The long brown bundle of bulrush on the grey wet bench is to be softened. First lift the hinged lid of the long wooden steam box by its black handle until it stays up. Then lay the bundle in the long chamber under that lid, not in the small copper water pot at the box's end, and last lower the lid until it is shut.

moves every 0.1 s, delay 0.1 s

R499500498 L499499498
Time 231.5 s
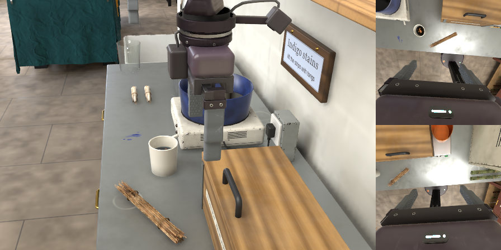C528 R505571373500600500515500401110e452496317 L470557482500600500515500401110e393490478

L499499499
L499501500
R498499499 L499503502500500499500
R498499499 L500506504499500498500
L501508506499500497500
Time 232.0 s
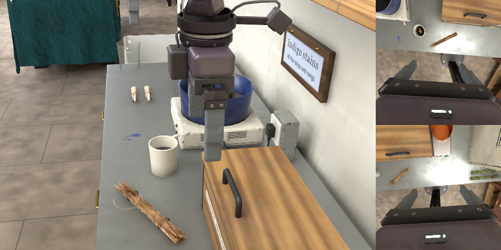C528 R505572373500600500515500401110e452496317 L470559483501600500515499401110e393491480

L502511508499499497500
L503514509499499496500
L505517509498499495500
L506519509497499495500
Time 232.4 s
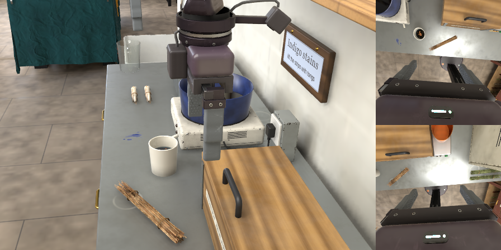C528 R505571373500600500515500401110e452496317 L472564486505600498515497401110e391495484

L507522509497499494500
L509524508497498493500
L510526507496498491500
L511528504495497490500
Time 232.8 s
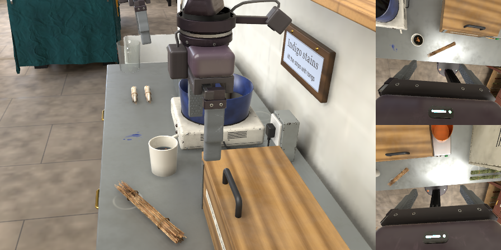C528 R505571373500600500515500401110e452496317 L476575492516598492517490402110e388506495

L513530501494496490500
L515530498493495489500
L517531494492494488500
L519529490492493487500
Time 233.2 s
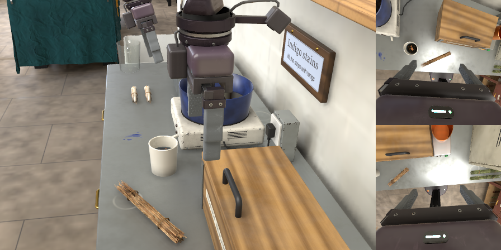C528 R505571373500600500515500401110e452496317 L483589492532593484521476405110e384522505

L520528486491491487500
L520527483489490486500
L518533483491491486500
L514543484497492487500e496546504
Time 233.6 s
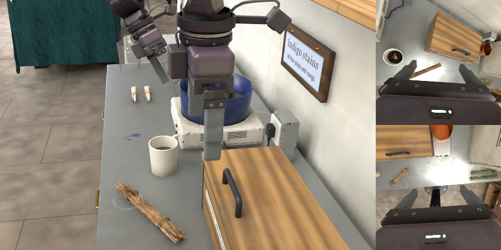C528 R505571373500600500515500401110e452496316 L493603486553582476527458413110e381544510

L509551482502492489500e495543501
L504552476504492490500e497546498
L500548469503491492500e497553494
L501536466501489492500e498553490
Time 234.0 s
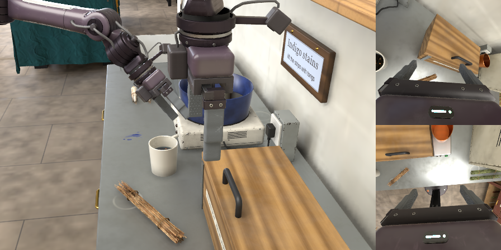C528 R505572373500600500515500401110e452496316 L497623479566573483530454416110e379559510

L509518470498487491500e501554485
L520499480495485490500e504553482
L524490487493483490500e507550479
L522490490491482492500e509547476
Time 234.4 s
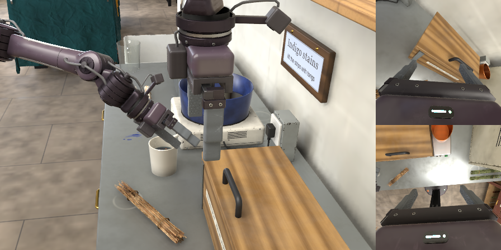C528 R505571373500600500515500401110e452496317 L503631467578563496539447425110e379582505

L519490490490483493500e510543473
L515491489490484495500e511540471
L511493488490484497500e512536469
L508495486489484499500e513532468
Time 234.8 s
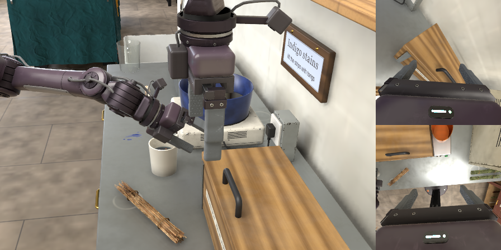C528 R505572373500600500515500401110e452496317 L512628463583555508550433446110e383601493

L506496485489486500500e514528468
L504498484489488501500e514525468
L502499483489489503500e515521469
L500498482489490503500e515518470
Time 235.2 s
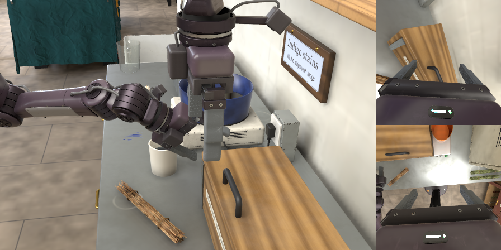C528 R505572373500600500515500401110e452496317 L515627456579559517561425474110e390616475

L499498481489491504500e514515471
L498499480490492504500e514512472
L498499481491494504500e512509475
L498500481491495504500e511508478
